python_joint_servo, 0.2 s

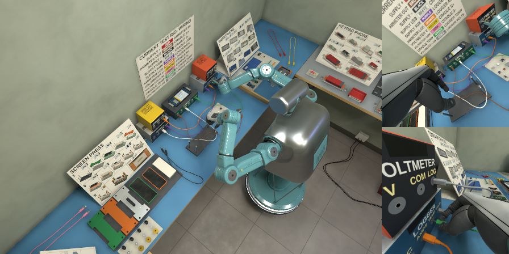R joints 125 0 -113 67 -115 97 -10, 730 -91 43, 64 -1 -77, -1 -100 0, 0, tips 11 36 124, 19 55 126, 7 45 63. L joints 152 72 -83 123 -83 99 -125, 470 309 224, 1 -3 -100, -100 -7 0, 11, tips 15 -28 124, 15 -65 126, 6 -43 74. Torso joints 89. Base. Camera 55 1002 1474, 34 -41 -85, -77 -63 -1
right.servo_j([2.183, -0.008, -1.972, 1.172, -2.008, 1.698, -0.182])
right.gripper.move(0.000)
right.move_thumb(0.011, 0.036, 0.124)
right.move_index(0.019, 0.055, 0.126)
right.move_middle(0.007, 0.045, 0.063)
left.servo_j([2.662, 1.261, -1.447, 2.138, -1.457, 1.732, -2.182])
left.gripper.move(0.011)
left.move_thumb(0.015, -0.028, 0.124)
left.move_index(0.015, -0.065, 0.126)
left.move_middle(0.006, -0.043, 0.074)
torso.move(0.089)
base.move(0.000, 0.000, 0.000)

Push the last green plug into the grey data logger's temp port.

right.servo_j([2.173, -0.024, -1.974, 1.127, -2.011, 1.678, -0.208])
right.move_thumb(0.018, 0.063, 0.113)
right.move_index(0.022, 0.027, 0.112)
left.servo_j([2.660, 1.261, -1.449, 2.136, -1.458, 1.730, -2.184])
left.move_thumb(0.016, -0.028, 0.124)
left.move_index(0.015, -0.066, 0.125)
left.move_middle(0.006, -0.044, 0.074)
